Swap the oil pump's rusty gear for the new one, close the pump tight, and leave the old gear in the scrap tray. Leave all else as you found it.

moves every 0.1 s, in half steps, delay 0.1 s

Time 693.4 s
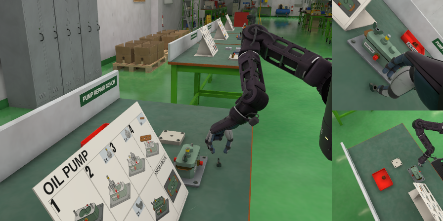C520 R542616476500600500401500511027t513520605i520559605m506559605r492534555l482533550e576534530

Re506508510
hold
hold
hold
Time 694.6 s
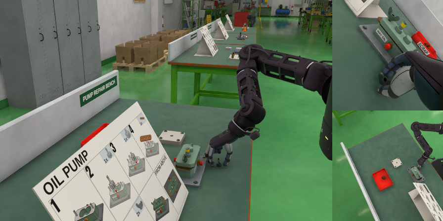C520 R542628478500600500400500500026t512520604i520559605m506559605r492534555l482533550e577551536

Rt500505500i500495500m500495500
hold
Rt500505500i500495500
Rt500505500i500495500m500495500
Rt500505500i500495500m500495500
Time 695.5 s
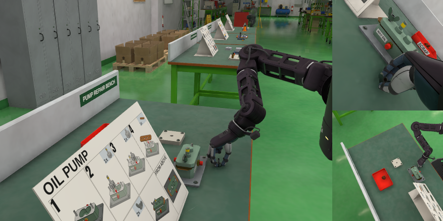C520 R542628477500600500400500500011t512527605i520549606m506550606r492534555l482533550e577551536

Rt501510497i499497498m499497498r500500499l500500499
Rt501512496m500496498r500500497l501500498
Rt501508498m500497499
Ri499497499l501500498
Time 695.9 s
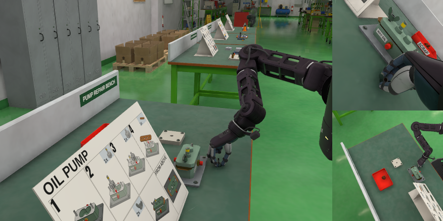C520 R542628477500600500400500500008t512528605i520548605m505550605r492534554l482533549e577551536

R499490497r500500498l500500498
R499482497r500500498
R501486498
hold
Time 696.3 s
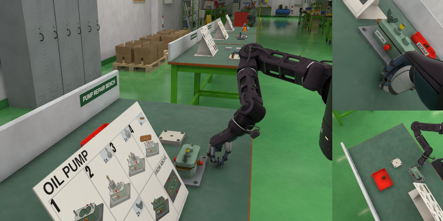C520 R542626477500600500400500500009t512528604i520549605m505550605r492534551l482533546e578549537

Rt501506498r500501498l500501499
hold
hold
hold
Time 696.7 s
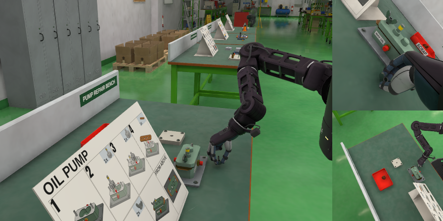C520 R542625477500600500400500500009t513528604i520549605m505550605r492535550l482534545e578549537

R498484499500506500500
R494468499500512500500
R491450500500520500500
R488438501500528500500
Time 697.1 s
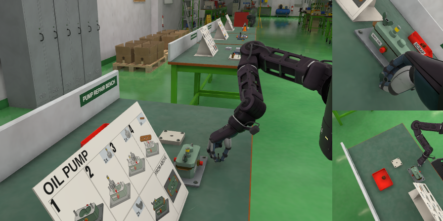C520 R542622478500600500400500504009t513528604i520549605m505550605r492535549l482534545e578547536

R478434504500528500500e501446485
R465440506500524500500t500507498i499496499m500496498l500501499e501442478
R446458512502516501500t500506499r500501499e499458481
R432476516502508501500
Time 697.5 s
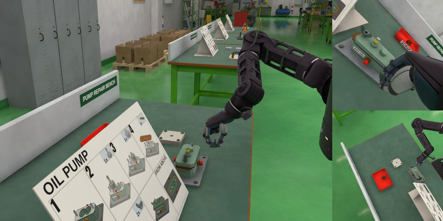C520 R537609479500600499403500524009t513528604i520549605m505550605r492535549l482534545e578537533

R428490515i499497499m500497499
R435498515t500508498
R459508509t500509497i499496498
R483516502t500510497m500496498l500500499
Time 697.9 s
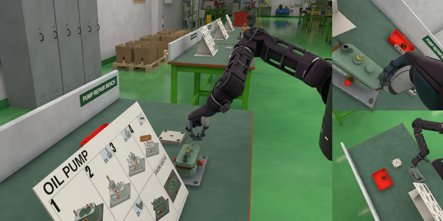C520 R522606483500600499404500527009t512528605i520549606m505550605r492536549l482535544e576535531

R496514498t501508497r499500499
Rt501506498i500497499m500496498
R501500498r499500500
Rm500497499r500500501l501500501
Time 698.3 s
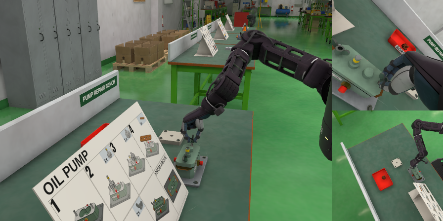C520 R520609483500600500404500527008t512528604i520548605m505550605r491535548l482535543e575538531

hold
R501500498502496501500
R501502498504492502500
R504506497504492502500
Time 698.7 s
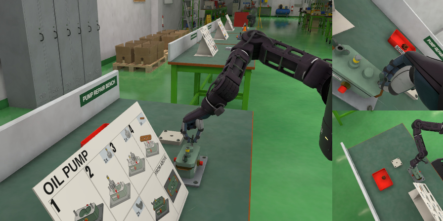C520 R519609483499600500403499526009t513528604i520548605m505550605r491535549l482535544e575538531

R504508497501494503500
R501508498
R501508498e497500496
R501506498
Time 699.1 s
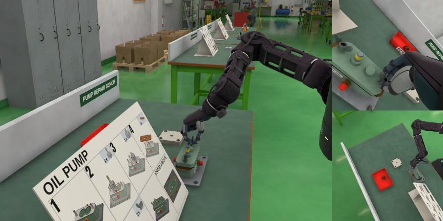C520 R520611483498600501402498522009t513528604i520548605m505550605r491535549l482535544e576539531

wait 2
Rt500505499i499498500
Rt500502500i500499500m500499500
Rt500499500i500501500m500501500
Rt500497500i500503500m500504500
Rt500495500i500505500m500506500
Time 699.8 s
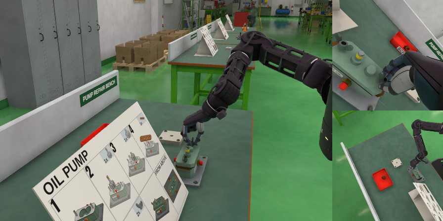C520 R520611483498600501402498522011t513526605i521549605m505550605r491535549l482535544e575539531

Rt500492500i500509500m500508500r500500502l500500501
Rt500495500l500500503
Rr500498503
Ri499502500r500498503
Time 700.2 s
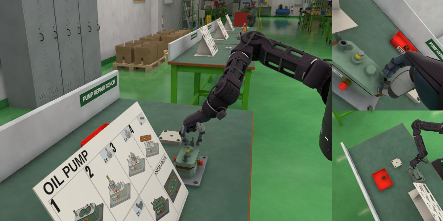C520 R520611484498600501402498522026t513520605i521558605m505558605r491535551l482534546e575539531

Rr500499504l501498503
R502494496
R502476496r500500502l500499502
R504458497r500500501l500500501
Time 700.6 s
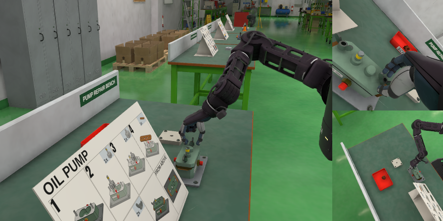C520 R520611483498600501402498522027t513520605i520559605m505559605r492534555l482533549e575538531

R512456495499504497500
R520466493498508495500
R515482494499508497500
hold
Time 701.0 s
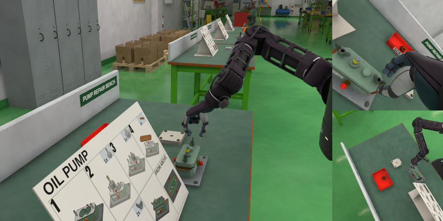C520 R522603483500600500403500525027t513520605i520559605m505559605r492534555l482533550e578533531

R501500498500500500500
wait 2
Rt500497500i500504501m500497498
Rt500488502i498514502m499486489
Rt500478500i496524500m499480475
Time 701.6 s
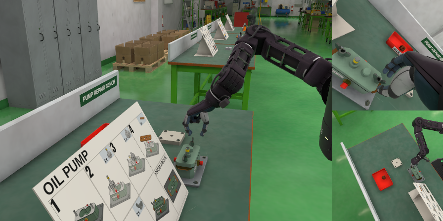C520 R523603483500600500403500526027t513519605i520559606m505558605r492534555l482533550e578533531

Rt500474498i496525497m500483466
Rt500480497i495517496m501490471
hold
hold
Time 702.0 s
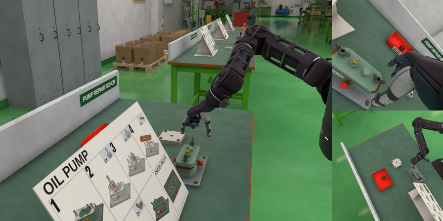C520 R523603483500600500403500526058t512492604i514587604m505536568r492534555l482533550e578533531

Ri499501500m500500496
Rm500501497
Rt500504501i499493502
R501500498t500512502i499483502
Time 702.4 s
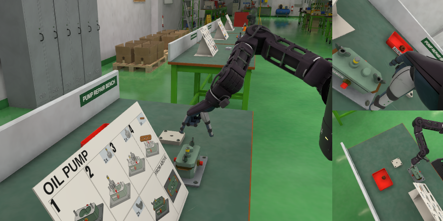C520 R523603483500600500403500526061t512489603i513589604m505536563r492534555l482533550e578533531

R501502498t500512501i500484501
R500504500t500513500i500488500
R498504499t500510500i500490500
R498504499t500512500i500495500
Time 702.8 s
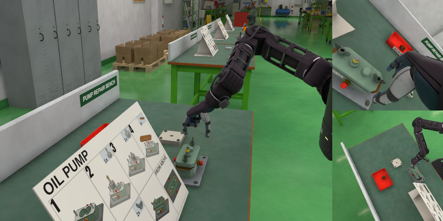C520 R522603483500600500403500526038t512504605i512571605m505537563r492534555l482533550e578534531

R501504498t500511500i500495500
R501504498t500504500
R500504500t501501500i501493500m500500499r500500499
R498504499t500501500i500497500m500500499r500500501
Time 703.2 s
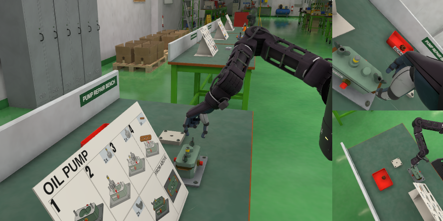C520 R522604483500600500403500526025t513513605i513565605m505537562r492534555l482533550e578534532

R498504499t500503500i500496500r500501500
R501504498i500501500m500500501r500500501
R501504498m500500501
R501504498i500501500
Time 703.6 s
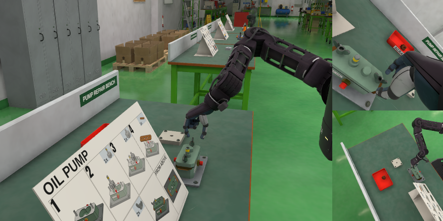C520 R522605484500600500403500526021t513515605i513562605m505536562r492534556l482533550e577535532

R498506499
R498516499
R501526498e494510499
R512520504
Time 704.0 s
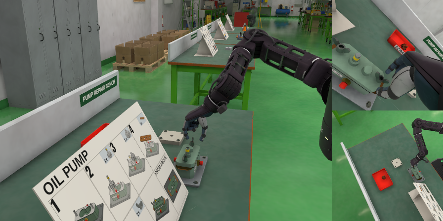C520 R521609484500600500403500526021t513516605i513563605m505537563r492534556l482533550e576537531

R521508511
R529500509
R532498499
R528500486
